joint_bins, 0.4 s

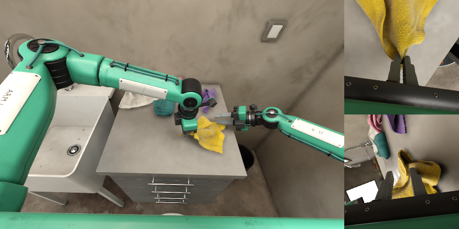R joints 48 64 -70 104 -49 31 -163, 576 -211 924, 31 85 -42, -15 -39 -91, 32. L joints 96 12 -105 105 92 -75 12, 471 -48 961, 0 0 -100, -99 -17 0, 6. Torso joints 668. Base. Camera 134 -1 1456, 66 1 -75, 2 -100 0

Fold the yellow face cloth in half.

128 128 128 128 128 128 128 73 129 130 129 130 129 127 127 10 128 128 128 128
